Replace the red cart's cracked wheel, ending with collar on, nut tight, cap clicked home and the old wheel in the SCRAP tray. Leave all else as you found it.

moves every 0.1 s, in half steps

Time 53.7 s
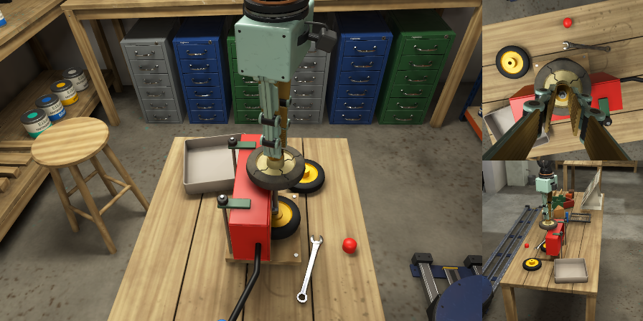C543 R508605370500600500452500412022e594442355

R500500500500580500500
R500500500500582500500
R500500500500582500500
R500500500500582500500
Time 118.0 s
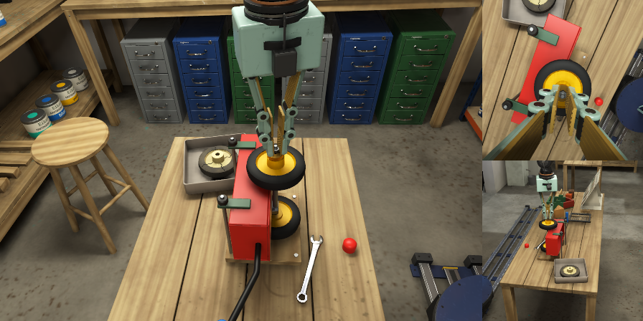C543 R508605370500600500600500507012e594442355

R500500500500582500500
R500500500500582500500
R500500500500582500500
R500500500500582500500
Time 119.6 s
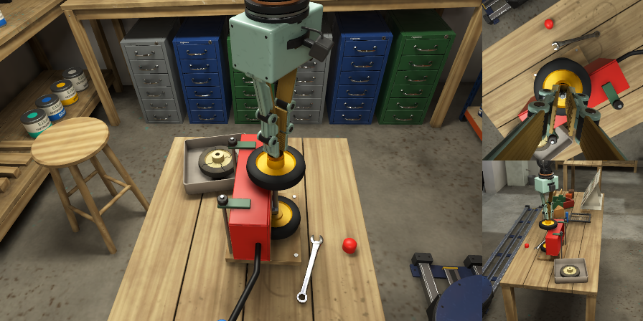C543 R508605370500600500425500434012e594442355

R500500500500582500500
R500500500500582500500
R500500500500582500500
R500500500500580500500
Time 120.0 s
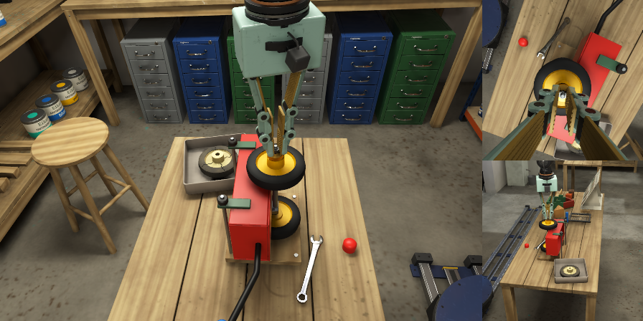C543 R508605370500600500401500483012e594442355

R500500500500580500500
R500500500500582500500
R500500500500582500500
R500500500500582500500
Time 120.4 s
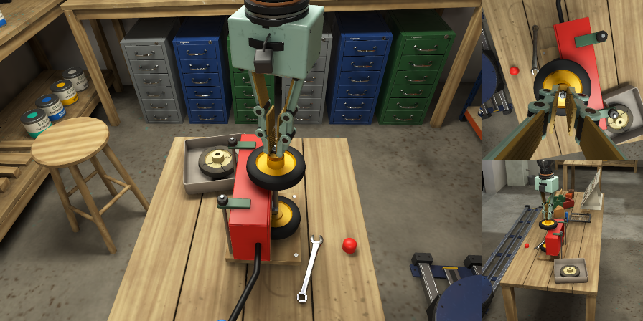C543 R508605370500600500414500550012e594442355

R500500500500582500500
R500500500500582500500
R500500500500582500500
R500500500500582500500
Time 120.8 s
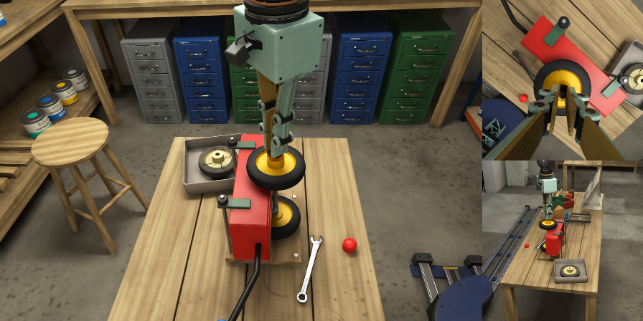C543 R508605370500600500452500588012e594442355

R500500500500574500500
R500500500500544500500
hold
hold
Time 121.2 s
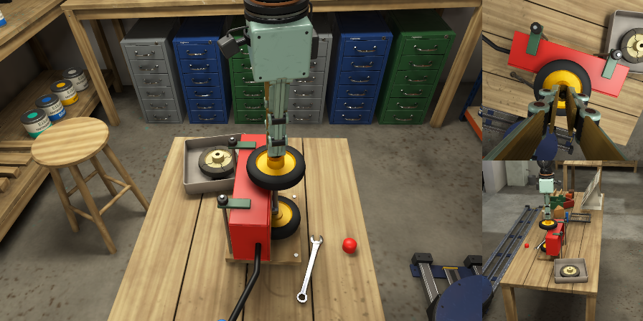C543 R508605370500600500493500600012e594442355

R500500500500500500510
hold
hold
hold
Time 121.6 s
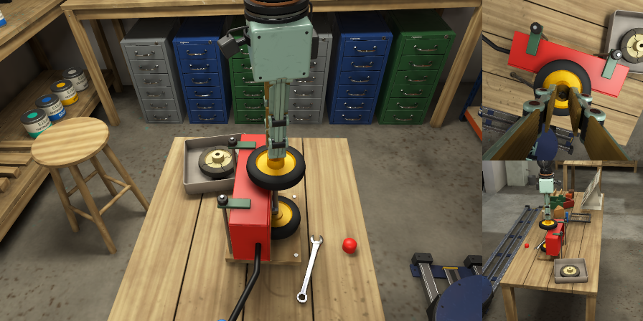C543 R508605370500600500494500600022e594442355

hold
R500500500500478500500
R500500500500444500500
R500500500500424500500
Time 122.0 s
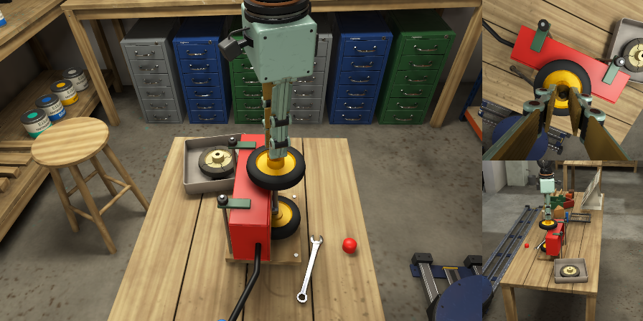C543 R508605370500600500474500597022e594442355

R500500500500418500500
R500500500500418500500
R500500500500418500500
R500500500500418500500
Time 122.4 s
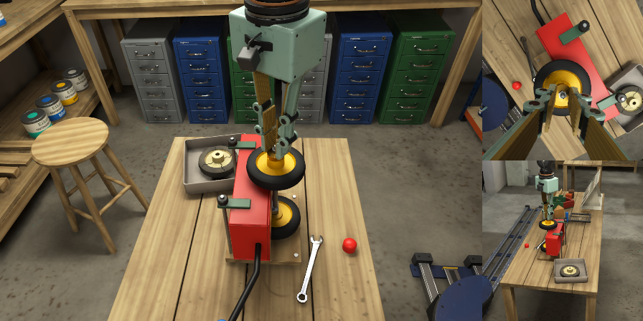C543 R508605370500600500428500569022e594442355

R500500500500418500500
R500500500500418500500
R500500500500418500500
R500500500500418500500
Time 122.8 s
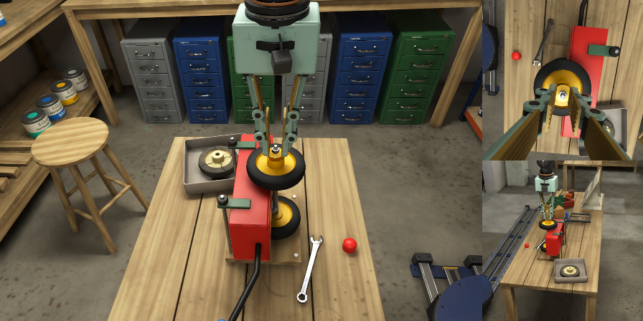C543 R508605370500600500400500506022e594442354

R500500500500418500500
R500500500500418500500
R500500500500418500500
R500500500500420500500
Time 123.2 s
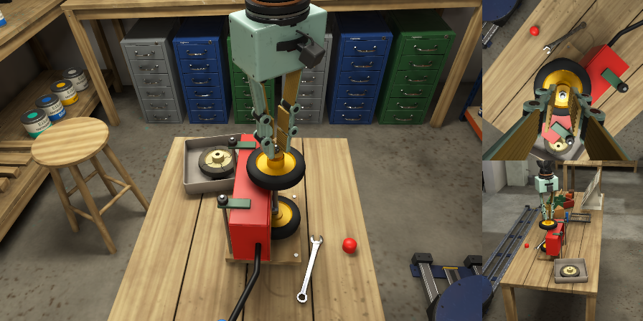C543 R508605370500600500415500447022e595442355

R500500500500418500500
R500500500500418500500
R500500500500418500500
R500500500501418499500
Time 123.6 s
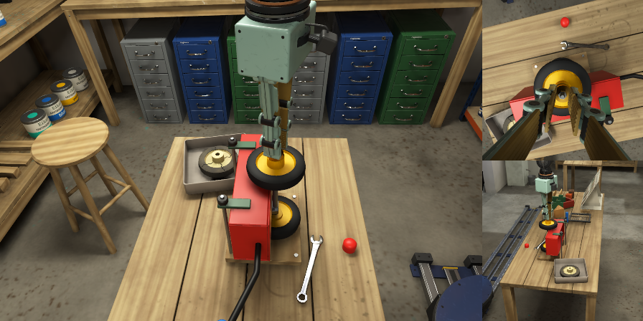C543 R508605370500600500455500410022e595442355

R500500500501420499500
R500502500500420500500
R500500500500418500500
R500500500500418500500
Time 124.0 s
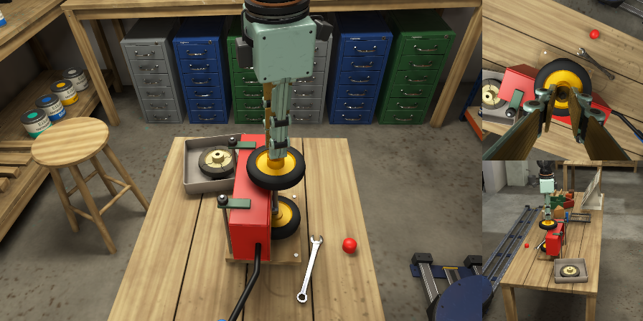C543 R508606370500600500515500401022e594442355

R500500500500418500500
R501500501500418500500
R500500500500418500500
R500500500500418500500
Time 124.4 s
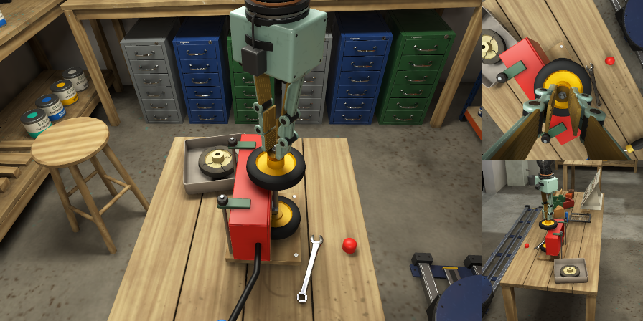C543 R508606370500600500576500435022e594442355

R500500500500418500500
R500500500500418500500
R500500500500418500500
R500500500500418500500
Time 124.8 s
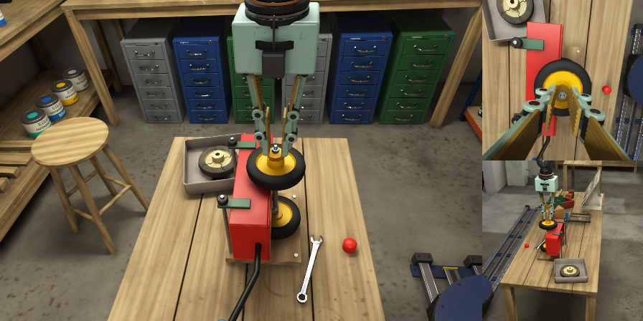C543 R508606370500600500600500491022e594442355

R500500500500418500500
R500500500500418500500
R500500500500424500500
R500500500500454500500
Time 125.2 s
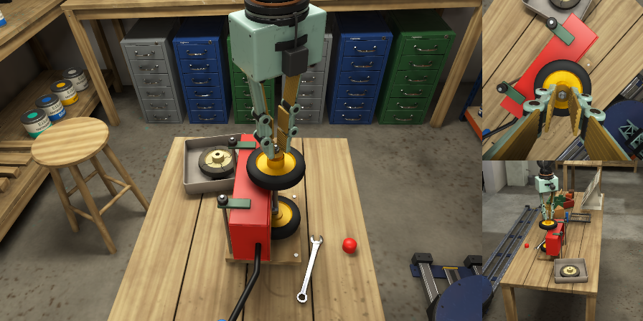C543 R508606370500600500587500550022e594442355

R500500500500484500500
hold
R500500500500502500478
hold
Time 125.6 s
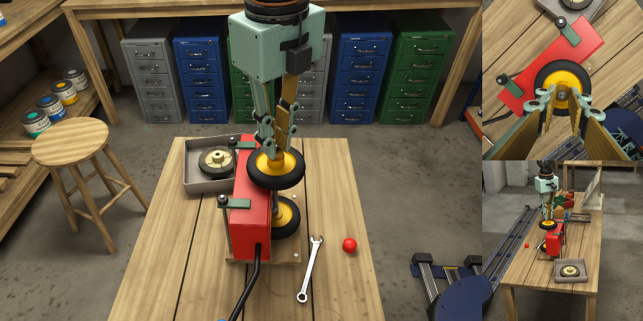C543 R508606370500600500583500556022e594442355

hold
hold
hold
hold
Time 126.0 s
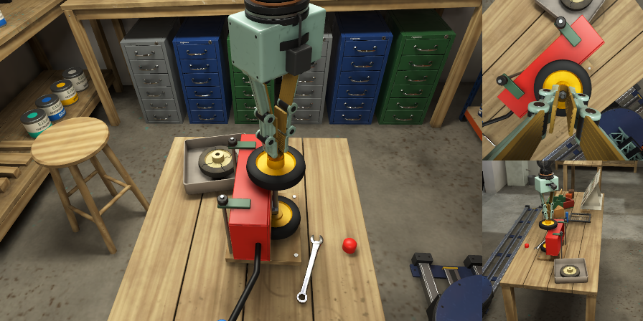C543 R508606370500600500583500556012e594442355

R500500500500506500500
R500500500500534500500
R500500500500564500500
R500500500500580500500
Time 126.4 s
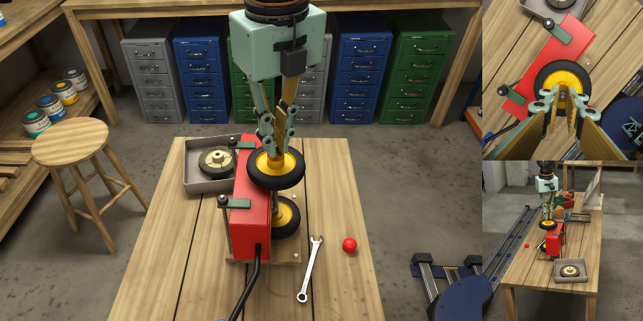C543 R508606370500600500594500533012e594442355

R500500500500582500500
R500500500500582500500
R500500500500582500500
R500500500500582500500
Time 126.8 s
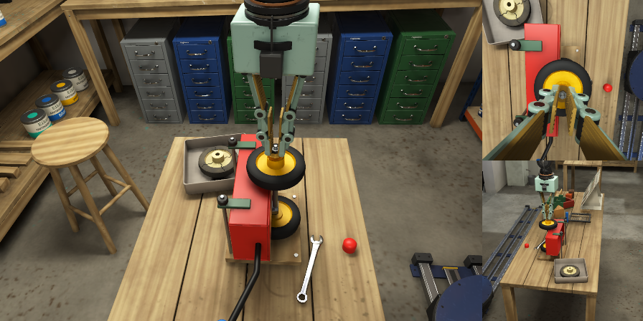C543 R508606370500600500596500472012e594442355

R500500500500582500500
R500500500500582500500
R500500500500582500500
R500500500500582500500
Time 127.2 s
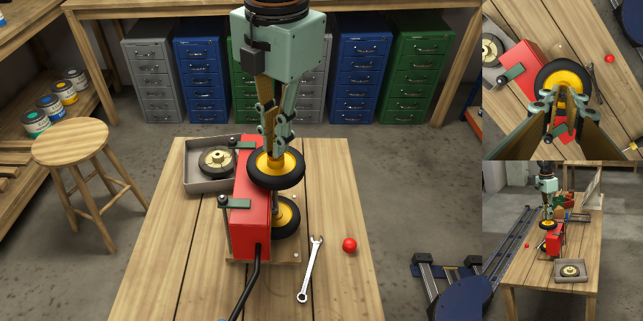C543 R508606370500600500561500421012e594442355

R500500500500582500500
R500500500500582500500
R500500500500580500500
R500500500500580500500
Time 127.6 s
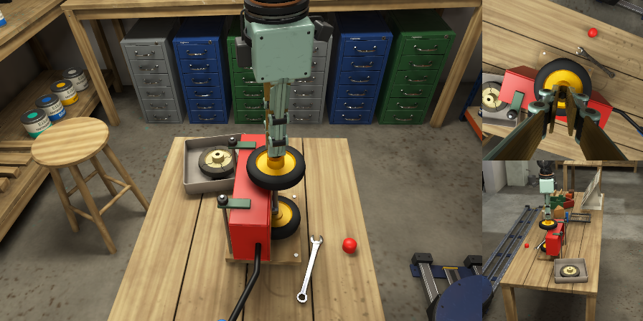C543 R508606370500600500511500401012e594442355

R500500500500582500500
R500500500500582500500
R500500500500582500500
R500500500500582500500
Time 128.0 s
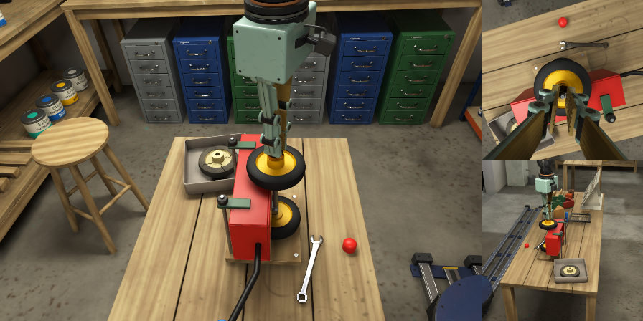C543 R508606370500600500445500417012e594442355

R500500500500582500500
R500500500500582500500
R500500500500582500500
R500500500500582500500
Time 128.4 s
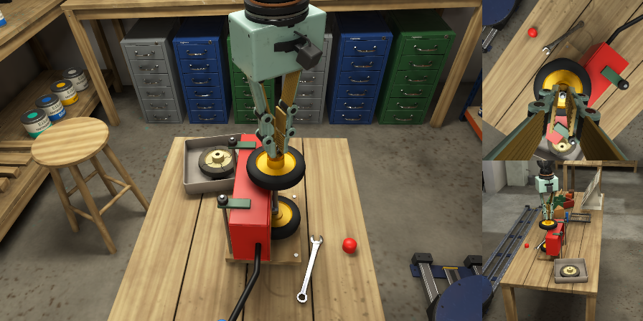C543 R508606370500600500406500465012e594442355

R500500500500582500500
R500500500500582500500
R500500500500580500500
R500500500500580500500
